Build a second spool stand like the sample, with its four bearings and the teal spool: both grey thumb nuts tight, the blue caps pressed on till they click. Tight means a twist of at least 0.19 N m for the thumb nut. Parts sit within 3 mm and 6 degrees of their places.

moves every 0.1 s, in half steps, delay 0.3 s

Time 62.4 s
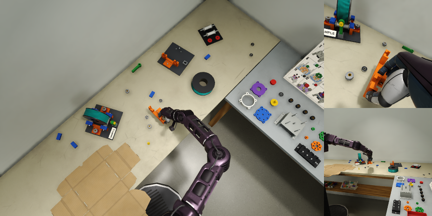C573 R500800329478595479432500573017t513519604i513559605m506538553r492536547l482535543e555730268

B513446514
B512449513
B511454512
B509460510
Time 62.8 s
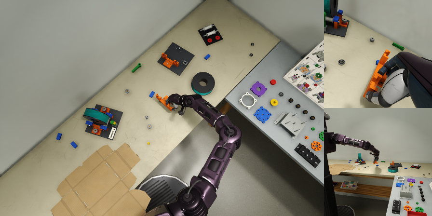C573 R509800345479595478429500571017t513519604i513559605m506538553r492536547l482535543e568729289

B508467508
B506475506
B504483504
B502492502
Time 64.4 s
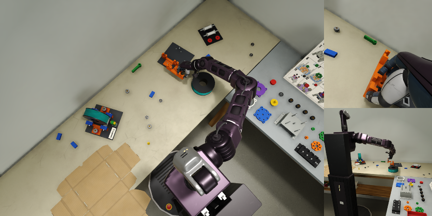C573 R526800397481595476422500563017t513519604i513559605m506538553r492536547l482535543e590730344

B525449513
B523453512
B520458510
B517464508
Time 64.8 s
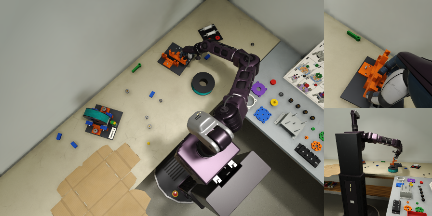C573 R530800422481595475420500560017t513519604i513559605m506538553r492536547l482535543e596730371

B513473507
B510481505
B505490503
hold
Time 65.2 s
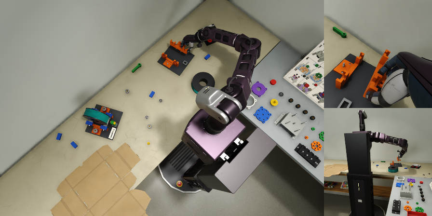C573 R533800440482595474418500557017t513519604i513559605m506538553r492536547l482535543e600730392

hold
hold
Rt503519495i502479493
hold
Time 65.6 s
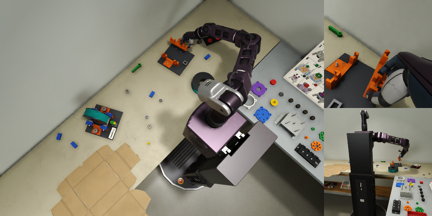C573 R532800443483595475418500557017t513519604i513559605m506538553r492536547l482535543e601729398

hold
hold
hold
R492520494t500520494
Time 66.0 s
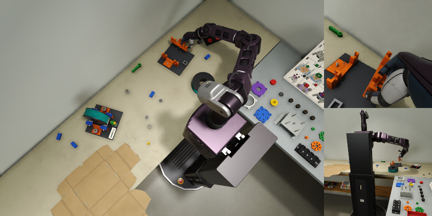C573 R533800443482595475418500557017t514519604i512559605m506538553r492536547l482535543e601730398

R484542495
R480550494
R482542495
R489524495
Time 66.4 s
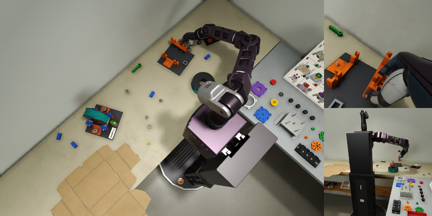C573 R532802442482595475418500557017t515519604i512559605m506538553r492536547l482535543e600730398

hold
hold
Rt499520495i504479493
R499498497
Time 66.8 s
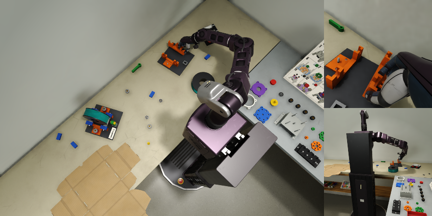C573 R529810442482595474418500557017t514519604i512559605m506538553r492536547l482535543e595736398

R502502497504496501500
R509506494508490503500
R512506493508490503500
hold
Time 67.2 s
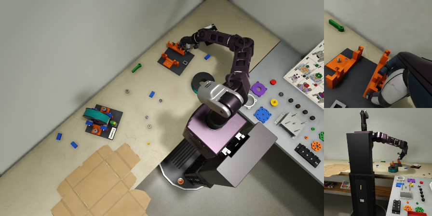C573 R529810442482595475418500557017t512519604i513558605m506538553r492536547l482535543e595736398

Rt503521494
hold
hold
hold
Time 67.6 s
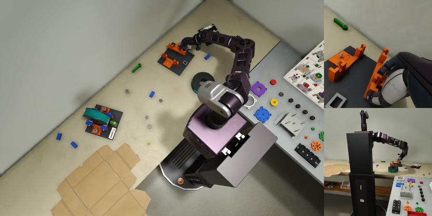C573 R531811441482596478415496552017t511519604i514558605m506538553r492536547l482535543e597737397

R498498499500502500500
R498500499498506499500t504520494
R498500499498512499500
R499498497497514498500
R499498497498514496500
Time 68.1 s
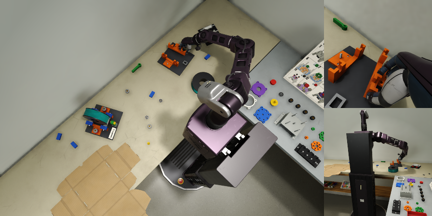C573 R531811442482596478415497553017t512519604i514558605m506538553r492536547l482535543e597737397

R498502499498512496500
R497506498
R499510497
R499510497500502500500
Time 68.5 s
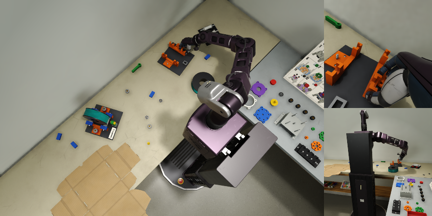C573 R531812442482596477421500561017t513519604i514558605m506538553r492536547l482535543e597736398

R499510497
R499510497
R499510497
R499510497
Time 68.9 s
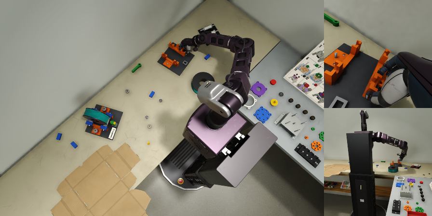C573 R530814442482596477422500563017t513519604i514558605m506538553r492536547l482535543e596737398

R499510497
R501508498
R500510500
R498496499
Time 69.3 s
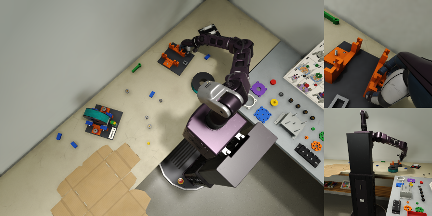C573 R530816441482596477422500563017t513519604i514558605m506538553r492536547l482535543e595738397

Ri501481494
hold
Rt504522494
hold
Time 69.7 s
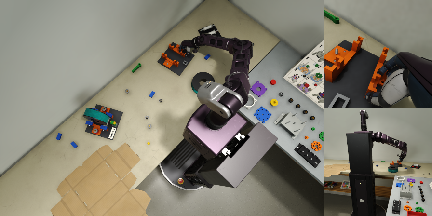C573 R530817441482596477422500563017t512518604i514557605m506538553r492536547l482535543e595739397

hold
R500500500
R500500500500496500500
R500500500
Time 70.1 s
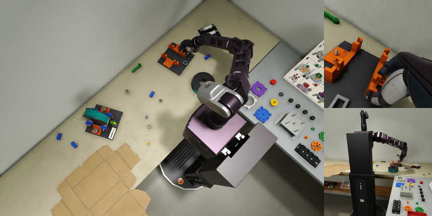C573 R530816441482596477422500563017t513518604i513558605m506538553r492536547l482535543e595739397

R500500500500502500500
hold
R499500497501506498500
hold
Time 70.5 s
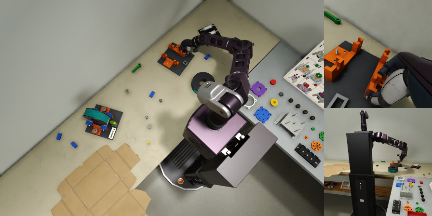C573 R530816442482596477421500561017t513518604i513558605m506538553r492536547l482535543e595739397

R499498497498500499500
R501498498498496499500
R500500500500496500500
hold
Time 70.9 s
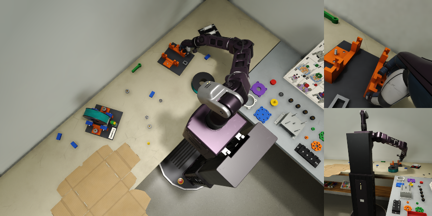C573 R530816441482596478423500564017t513518604i513558605m506538553r492536547l482535543e595739397

hold
R498500499500504500500
R499500497500506500500
R499500497
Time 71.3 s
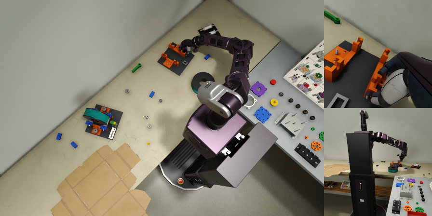C573 R530816442482596477421500562017t513518604i513558605m506538553r492536547l482535543e595739397

R499500497500500500500
hold
R498500499499502497500
hold
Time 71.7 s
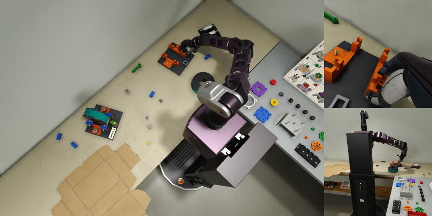C573 R530816441481596478423500564017t513518604i513558605m506538553r492536547l482535543e595739397

R500498500500500500500
R502498501500498500500
R500500500500498500500
hold
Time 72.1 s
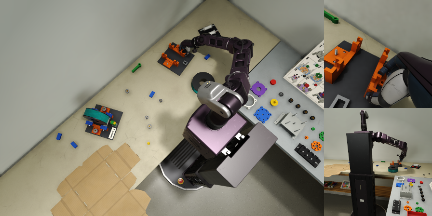C573 R530816441482596478423501564017t513518604i513558605m506538553r492536547l482535543e595739397

hold
R501496498
R501494498
hold
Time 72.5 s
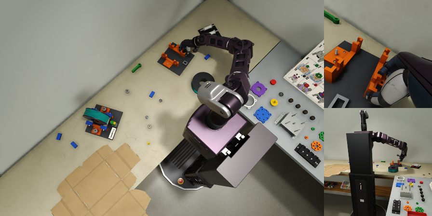C573 R530816441482596477422500563017t513518604i513558605m506538553r492536547l482535543e595739397

R499496497
hold
hold
hold
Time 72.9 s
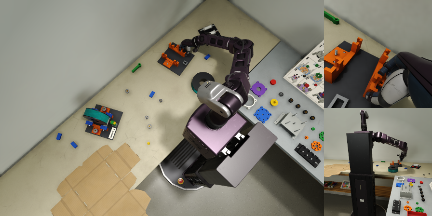C573 R530816442482596477422500563017t513518604i513558605m506538553r492536547l482535543e595739397

R499500497501498498500t502521494
R498500499503494495500
R498504499505492496500
R501508498504496498500
R499510497
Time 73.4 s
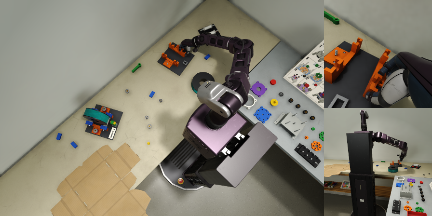C573 R530816442483596477422500562017t513518604i513558605m506538553r492536547l482535543e595738397

R498510499
R499496497
R500492500
hold
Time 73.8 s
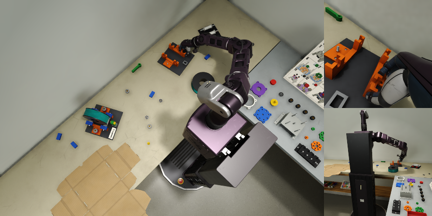C573 R531817442485597479420501560017t513518604i512558605m506538553r492536547l482535543e594739397

hold
hold
hold
Rt502515497i502486496
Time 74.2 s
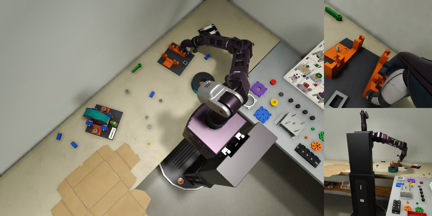C573 R531817442485597479420501560017t512518604i512558605m506538553r492536547l482535543e595739397

Rt501504499i501496499
Rt500499500i500501500
Rt500497500i500503500
Rt500495500i500505500
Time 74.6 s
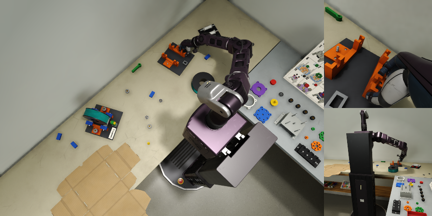C573 R531817442485597479420501560018t512518604i512558605m506538553r492536547l482535543e594739397

Rt500492500i500509500m500499504r500499501l500500502
Rt500495500i500507500m500500505r500498505l501498504
Ri500503500m500500505r500499504l500499503
R498494496m500500505r500499503l501499504
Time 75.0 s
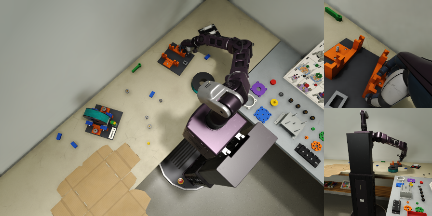C573 R531817442485597479420501560023t512514604i512563605m506538553r492536547l482535543e595739397

R498478496t500501500m500499504r500501503l500499503
R499458497m500499504
R501444498r500500503
R499442497l500500501
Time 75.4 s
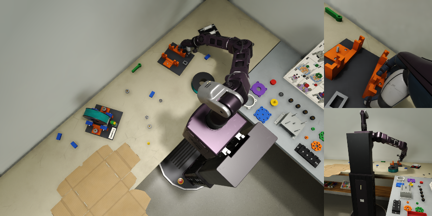C573 R531817442485597479420501560030t512510604i512568605m506537559r492534551l482534547e595739397

R499462497
Rr500500501
Rr500499501
hold
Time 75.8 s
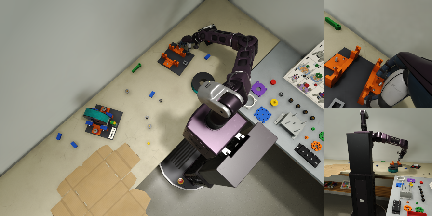C573 R531807442485597479420500560028t512511604i512567605m506536562r492534554l482533549e599733398

hold
Rt500499500i500502500m500500501
Rt500494501i502507501m499501511
Rt500486501i504515501m498510529
Rt500482499i505516499m499536539
Rt501484498i505514498m500547531
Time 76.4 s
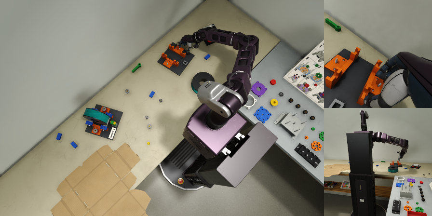C573 R531805442485597479420501560029t512511604i512568605m506536563r492533555l482533550e599732398

Ri504507498m501543515
Rm502524502
Rm501511499
Rt500501500i501499500m500500499
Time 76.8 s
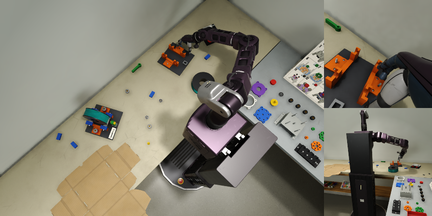C573 R531805442485597479420501560074t513492604i518585606m504573605r492533555l482533550e599732398

R513490506501500498500t500511501i500488501m500488500
R537480520505500496500t500516501i500487501
R563472535509500494500t499515500i500488500m500487500
R580466543510498492500t499512500i500489500m500488500
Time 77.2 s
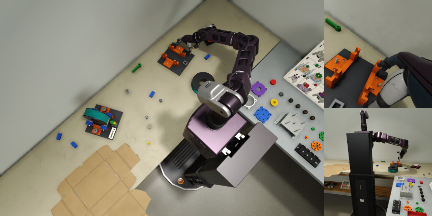C573 R531805442485597479420501560081t513490603i520588605m505589605r492533555l482533550e599732398

R588462548510498492500t500503500i500499500m500499500
R588462548510500492500t500510500i500496500m500495500r500501499
R587462550513500492500t500504500i500496500m500496500r500501500
R588462548513500492500t500504500i500496500m500495500
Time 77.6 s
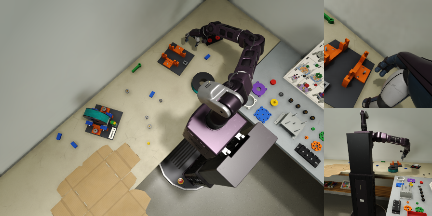C573 R542800449489598484419501559054t513507604i520573605m505573605r492533555l482533550e604728397

R586462547510500492500t500499500i500499500m500499500r500500501
R580464546510500492500t501508499i500497499m500497499r500500499
R572468543510500492500t500501500i500499500m500499500r500499500
R563472535509500494500t500508499i500495499m500495499r500500499l501500499
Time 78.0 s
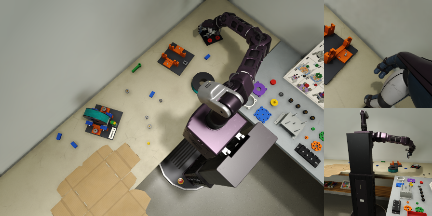C573 R563791461495600493419500559042t513513604i520568606m505567605r492534555l482533550e609724395

R542480523506500494500t500496500i500499500m500500501r500500501l501500500
R521490509
Rl500500501
Rm500501500
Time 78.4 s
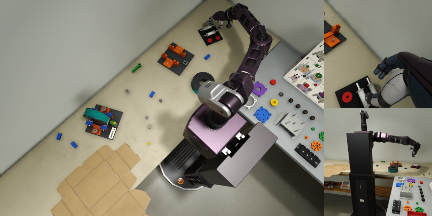C573 R578785470499600499419500559035t513518604i520565605m505564605r492534555l482533549e609723395

hold
hold
hold
R497498498
hold
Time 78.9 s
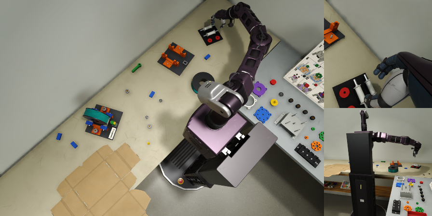C573 R580785471501600500419501559040t513513604i520565605m505566605r492534556l482533550e608723396

R497498498
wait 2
R497500498
R497508498e496506502
R499524497e496522502
R499540497e496538502
R499552497e494550501
R498552499e494552501
